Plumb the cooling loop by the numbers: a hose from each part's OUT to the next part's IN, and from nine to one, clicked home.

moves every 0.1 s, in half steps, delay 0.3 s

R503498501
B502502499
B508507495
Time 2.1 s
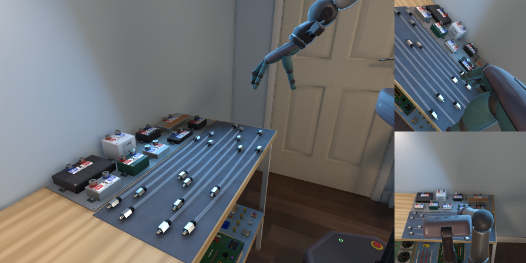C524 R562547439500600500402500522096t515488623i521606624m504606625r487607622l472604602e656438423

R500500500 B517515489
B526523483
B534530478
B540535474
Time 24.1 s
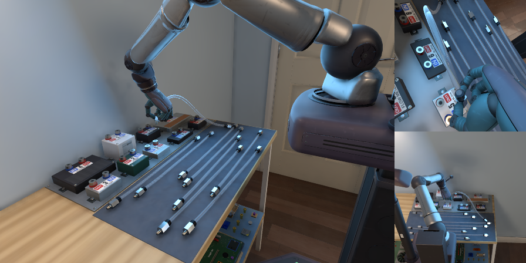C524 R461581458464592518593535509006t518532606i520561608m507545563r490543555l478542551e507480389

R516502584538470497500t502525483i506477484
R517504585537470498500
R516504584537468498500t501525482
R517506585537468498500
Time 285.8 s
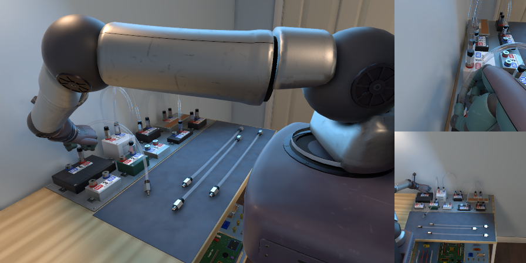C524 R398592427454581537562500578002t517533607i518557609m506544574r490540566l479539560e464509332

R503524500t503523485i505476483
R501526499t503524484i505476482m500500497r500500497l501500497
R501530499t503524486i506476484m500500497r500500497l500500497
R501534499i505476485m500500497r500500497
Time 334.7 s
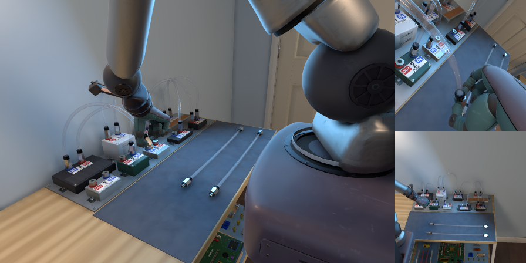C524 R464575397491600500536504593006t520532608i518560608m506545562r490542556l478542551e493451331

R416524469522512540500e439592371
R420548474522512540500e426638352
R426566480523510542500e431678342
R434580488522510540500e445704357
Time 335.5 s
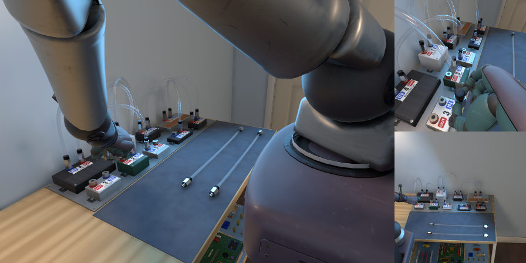C524 R436580387449582528547499588006t520532608i518560608m506545562r490542556l478542551e479480289

hold
R501506501
hold
hold
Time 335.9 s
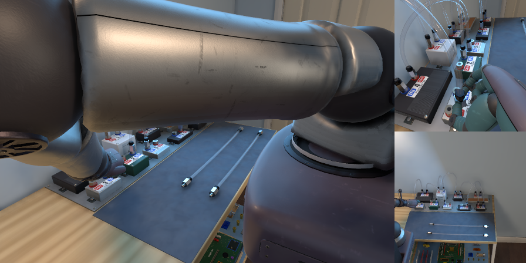C524 R428592388441573534550499587006t520532608i518560608m506545562r490543556l478542551e475505280

R491502508500500494500
R478506515502500490500
R470510520502500487500e482508531
R470510518502500487500
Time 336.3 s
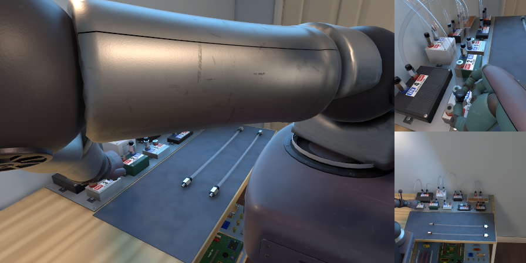C524 R428593388441573535550500587006t518532608i518561609m506545562r490543556l478542551e475506280

R480510514499500490500
R488510508500500494500
hold
hold
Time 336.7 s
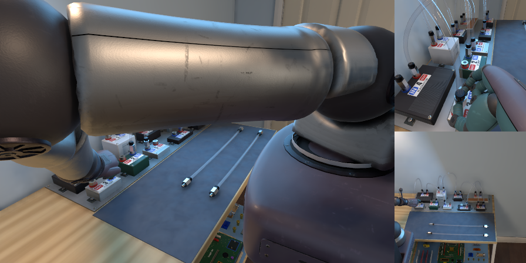C524 R424595391445576535550495587006t518532608i518561609m506545562r490543556l478542551e473507285

hold
hold
R503500500
R503504500
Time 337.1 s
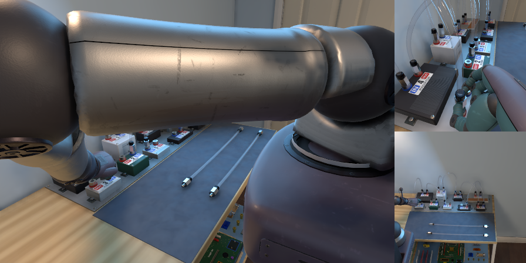C524 R422597392448577535550494587006t518532608i518561609m506545562r490543556l478542551e472508287

R501510499
R500514500
hold
hold
R504502502
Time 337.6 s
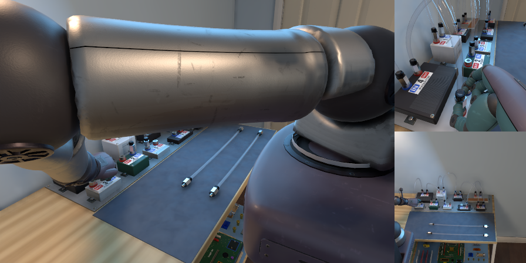C524 R422598392447577535550494587006t518532608i518561609m506545562r490543556l478542551e472508286

hold
Rt501525481i506474479
hold
R504506502
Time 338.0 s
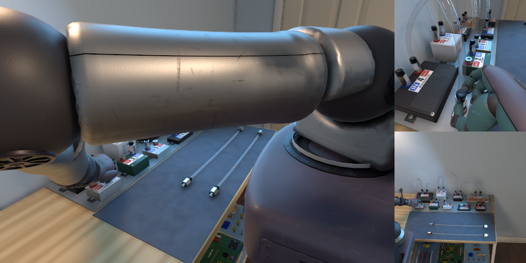C524 R422599391447577535550494587005t517533607i518561609m506545562r490543556l478542551e472510286

R503512503
R503516503
R503518503
R503514503
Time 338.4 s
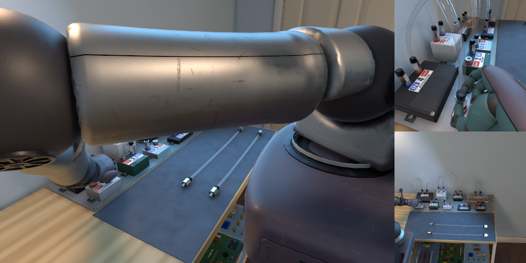C524 R422599391447577535550494587005t517533607i518561609m506545562r490543556l478542551e472510286

hold
hold
R503504503t501520487i504479486
R504498502t500507496i501492496
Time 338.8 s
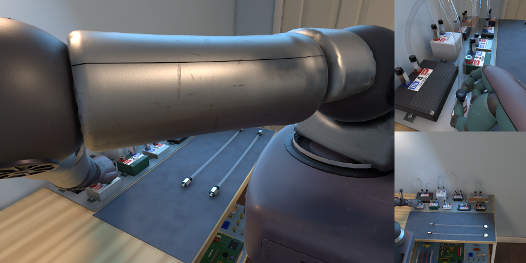C524 R422600391447577535550494587005t517533607i518561609m506545562r490543556l478542551e471511287

R504496502t500499500i500501500
R503494503t500497500i500503500
R503480503494502500500t500495500i500505500
R500464506490506498500t499493500i499507499m500499505r500498504l500498503
R500452506487508498500t499496499i499504499m500498507r500499503l501497505
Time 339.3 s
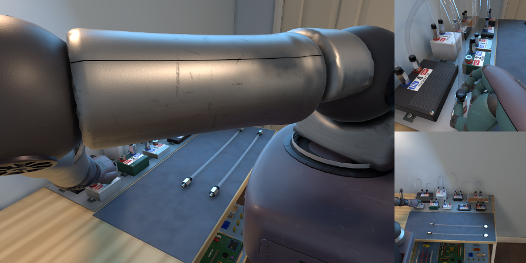C524 R422600392448578535550494587007t518532607i518561609m506545562r490543556l478542551e471511287

R500452506487508498500m500499508r500498507l500499503
R501464504t500501500m500500506r500500504l501499505
R501480504496502498500i500499500m500500505r500500504
Rr500500502l501499504
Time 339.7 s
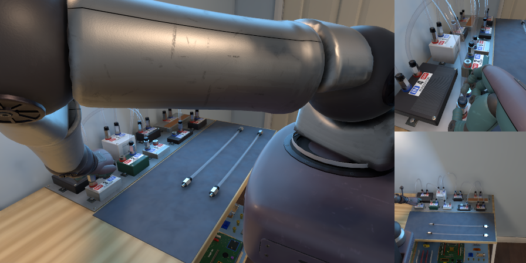C524 R422595392449580533553498585015t517525607i517568608m506544568r490542559l478540554e471503290

Rr500500502
hold
R503498497t500505499i500495500r500499502
R506500495
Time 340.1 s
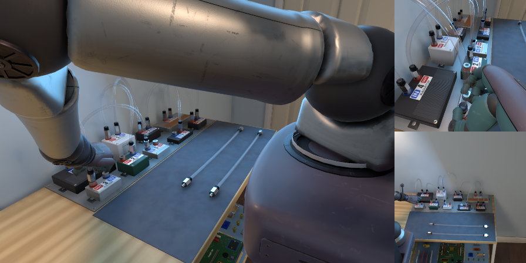C524 R421591393451581532554500584014t517526607i517567608m506543574r490541564l479539559e471496293

R509500492i501495500
R509500495i501495500
Rt501501500i501495500
Rt500502501i500495500
Rt500503501i500495500
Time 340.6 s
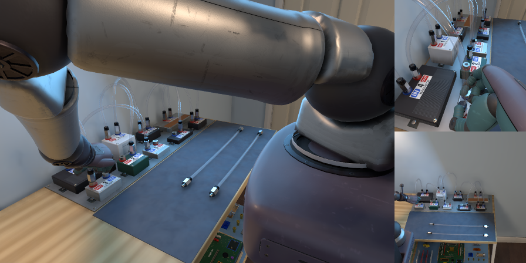C524 R422591392451581532554500584007t517531606i518563608m506543574r490540566l479539559e471496293

R499500501t500504500i500495500
R496504501t500504500i501495500
R494510500t500500499i500498499
R497516500t501511494i502489493m500500499r500500498l500500499
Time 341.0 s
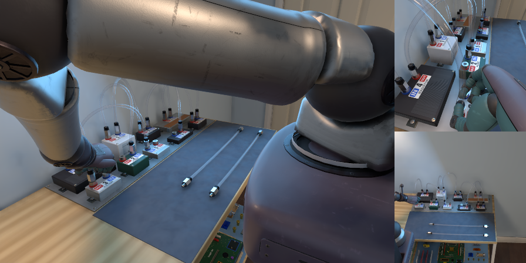C524 R422591392451581532554500584003t517533607i518557608m506543574r490540566l479539559e471496292

R500520500t502521487i504481486m500500497r500500497l500500497
R500522500t503527482i506476481l501500497
R500526500t503525484i506477483m500500497r500500497
R499528499t502524486i505477485m500500497r500500497l501501497
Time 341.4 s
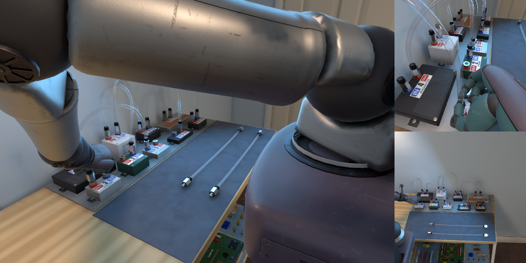C524 R421592392450581532554500584001t518534606i519556607m506543574r490540566l479539559e471497293

R499532499m500500497
R499532499m500500497r500500497
R499528496m500500497r500501497l500500498
R499528496m500500497l500500498
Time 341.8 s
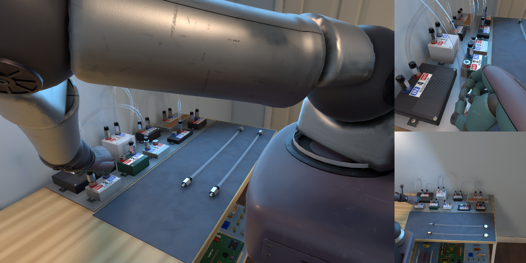C524 R421594392450581532554500584000t519536603i519556605m506543570r490540562l479539556e470499293

Rt502523488m500500497r500501498
Rr500501498l500501499
Rm500501498l500501499
R499526496
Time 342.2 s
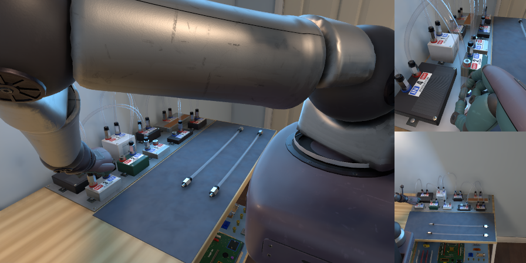C524 R421595392450581532554500584000t519537602i519556604m506544566r490541559l479540553e470500293

R499518496m500501499r499501499l500501499
R502512496
R502504496r500501499
R502496496r500501499
R503490497
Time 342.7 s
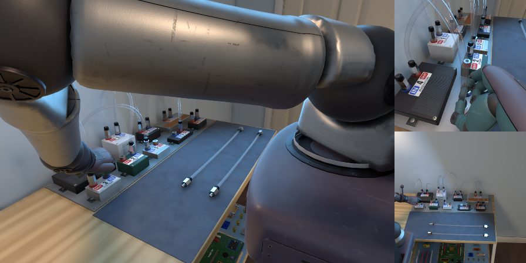C524 R421595392451581532554500584000t519537602i519556604m506545563r490542556l478541551e470500293

R503488497t503523486i505476484
R501490499
Rt503524484
Rt503524483i505475481
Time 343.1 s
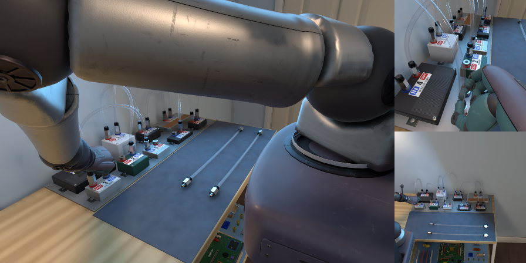C524 R421593392451581531554500584000t518536605i519556607m506545563r490543556l478542551e471498293

Ri506475481
hold
R503498500
Rt503525483
hold
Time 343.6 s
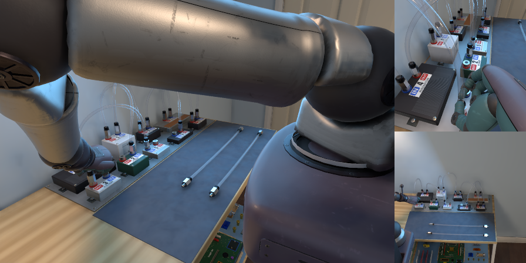C524 R421593392451581532554500584000t518536605i519556608m506545563r490543556l478542551e471498292

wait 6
Rt503521485i505478484m500500501r500500501l500500501
Rt501509495i502491494m500499505r500499502l501498503
Rt500495501i499507499m500499509r500498506l501497505
Rt499489501i498512500m500501507r500498509l500498504
Rt499488501i498513500m500500506l500499503
Rt500492501i499508501
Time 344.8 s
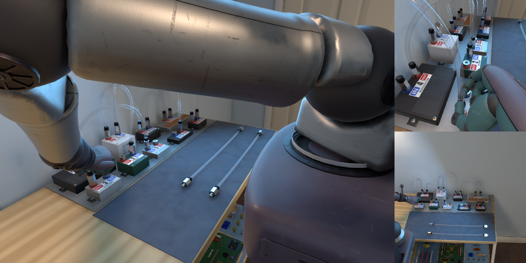C524 R421593392450581532554500584000t518536606i519557608m506544566r490542557l478540553e471498292

Rt500498500i500502500l501500502
Rm500500501
R511492495l501500502
R524480485l500500502
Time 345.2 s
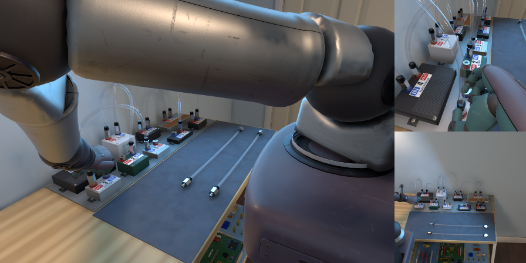C524 R421593392451581532554500584017t517524607i517570608m506544574r490540566l478539557e471498292

R542472480493504498500
R554468482482512498500
R561476492472520496500
R562486502465524495500
R561496509462526492500
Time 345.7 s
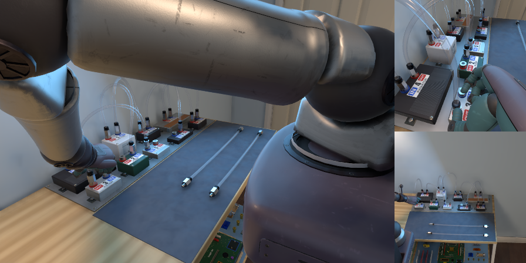C524 R424590390451581531554500584016t517525607i517569608m506544574r490540566l479539559e473494290

R559500513461526493500
R555502514461526493500
R552502517461526493500
R549504517461526493500
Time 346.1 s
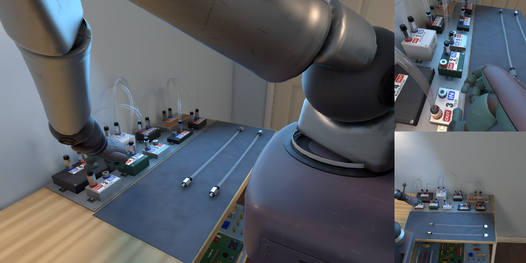C524 R435588389457587522565513575016t517525607i517569608m506544574r490540566l479539559e475478302

R550506518461526493500
R550506518461526493500
R548506518461526493500
R549506517461528493500
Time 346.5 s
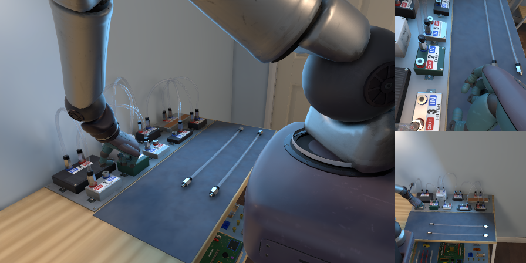C524 R444589391463592507576526559016t517525607i517569608m506544574r490540566l479539559e478468320

R548504515461528493500
R551502513461526493500
R551500513461526493500
R552500511461526493500
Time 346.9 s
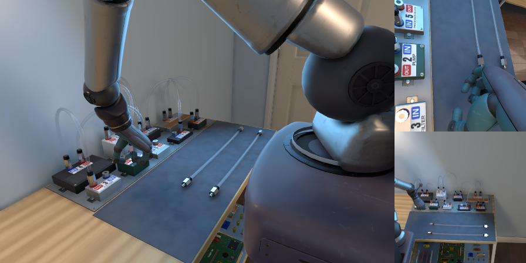C524 R452590393466594492585534539016t517525607i517569608m506544574r490540566l479539559e481465337

R549500511461526493500
R551500510461526493500
R551500510461526493500
R552498511461528493500
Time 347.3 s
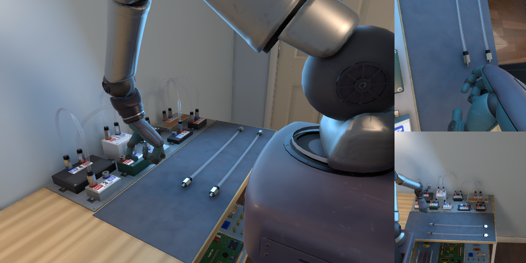C524 R460590394468591476591537517016t517525607i517569608m506544574r490540566l479539559e484466351

R555498511461528493500
R555498511462526495500
R556500510463526493500
R556500510463526493500
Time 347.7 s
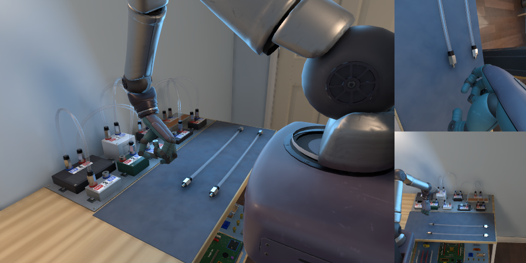C524 R469590396466585460594534493016t517525607i517569608m506544574r490540566l479539559e488469363

R559502510462528492500
R561506509461528493500
R563512509461528493500
R549512506469520496500
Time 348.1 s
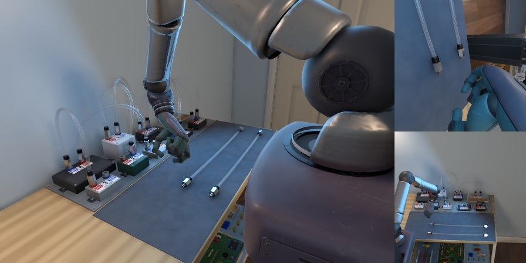C524 R478590397462577448592526472016t517525607i517569608m506544574r490540566l479539559e493475375

R530508502482512498500
hold
hold
hold
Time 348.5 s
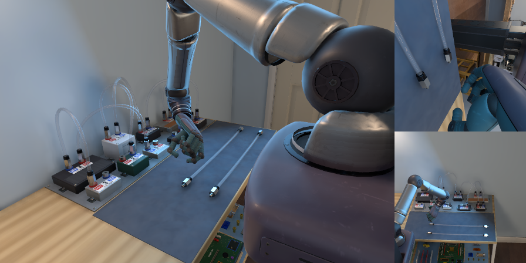C524 R488591398456566439587514453016t517525607i517569608m506544574r490540566l479539559e498483386

R501506499501500499500
R500538500506498497500
R499574499510496493500
R499592499510496493500
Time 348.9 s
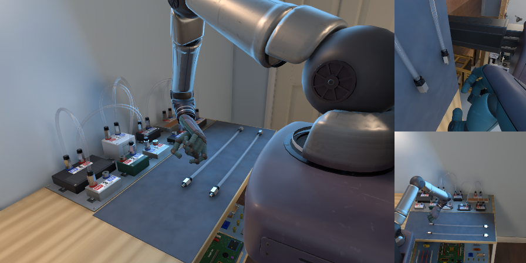C524 R489591398455564437586512451016t517525607i517569608m506544574r490540566l479539559e499485387

R499588499509496495500
R500570500
R501554499
R501532499
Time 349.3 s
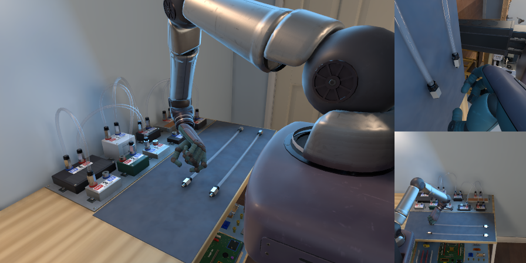C524 R489601398458567439587512453016t517525607i517569608m506544574r490540566l479539559e497491388

hold
hold
hold
R501502501499500501500t500505500i500495500
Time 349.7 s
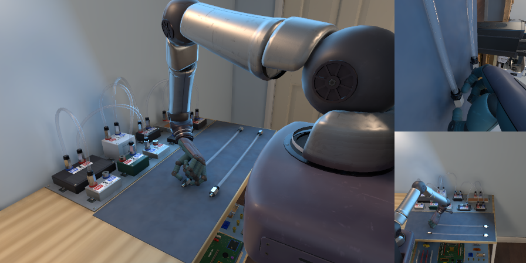C524 R489612399459569440588512454016t517525607i517569608m506544574r490540566l479539559e495499390

R501504501496498504500
R501506501i500495500
Ri500495500
Rt500501500i500495500
Rt501502500i501495500
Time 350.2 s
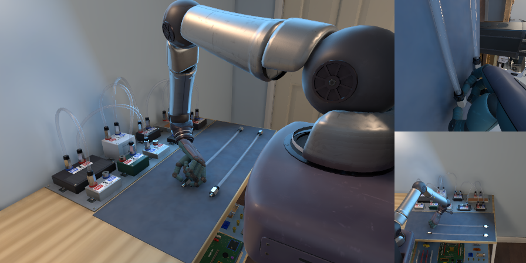C524 R489613399459568440588512454011t517528607i517565608m506544574r490540566l479539559e496500390

Rt501503498i501495498
R499500499t502513493i503487492m500500497r500500498l500501498
Rt503522487i505479485r500500497l501500497
R500498500t503525485i505478484m500500497l501501497
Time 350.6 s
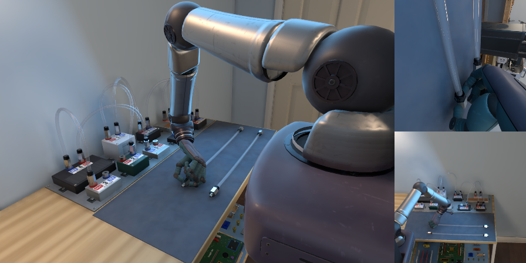C524 R489613399459567438588512454008t517530607i518562609m506544574r490540566l479539559e496501391

R500490500i504478486m500500497r500500497l501501498
R501478499t501521488i504481490m500500497r500500497l501501498
R501462499t500516491i503485493m500500497l500500498
R501454499t499512493i502488494m500500497r500500497l500500498
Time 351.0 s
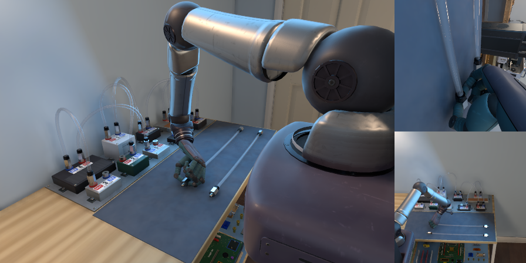C524 R488613399459567439588512454006t519531607i518560607m506544571r490540563l479539557e496501391

R501462499m500500497l500500498
Rm500500497r500501497l500501498
hold
Rm500501497r500501498l500501498
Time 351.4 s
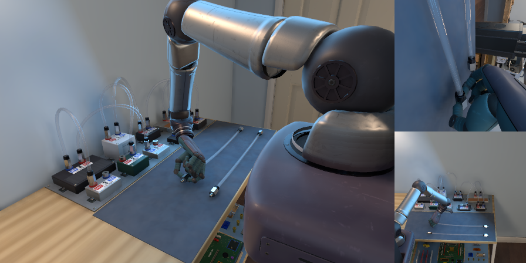C524 R488608399458567439588512454005t519532607i518560608m507544567r490540560l479540554e496497390

hold
R503494494
R505472476r499501499
R510446449
R514438413e498410458
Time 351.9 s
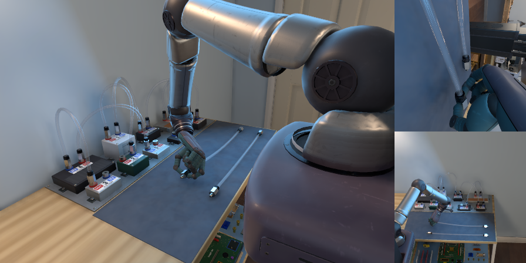C524 R488606399458567439588512454006t518532607i518560608m507545563r490541557l478541551e496495389

R519446386
R521458368t501515491i503486492r500501499
R521460370t501518489i503484490
R517442404t501520487i503481488
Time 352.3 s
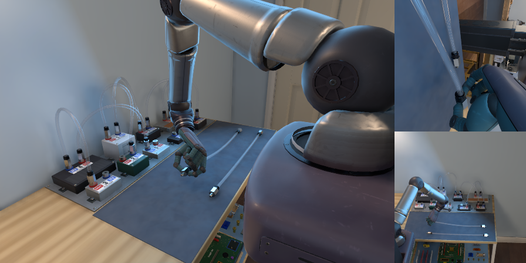C524 R490599392458567439588513454006t518532607i518560608m507545563r490542556l478541551e496486385

R511422451501498501500t502522486i502479486
R505422506511494506500t503524484i502477483
R500436544522488515500t504525483i504476482
R495456565533486521500t503522485i503479485l500501500
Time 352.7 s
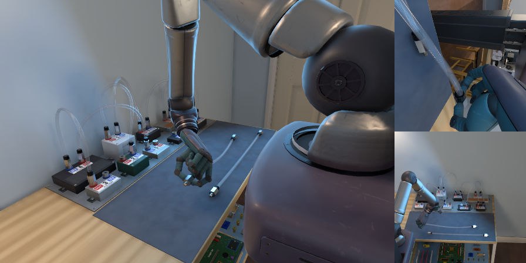C524 R493591371458567439588513454005t517532607i521560608m507545563r490543556l478541551e496471375

R494468572539484524500t502518489i503482489m500501498r500501498l500501499
R492476571540486522500t501513492i502486492
R494482572540486522500t501512493i502488493m500500499r500501499
R494488572542488521500m500500501r500500501
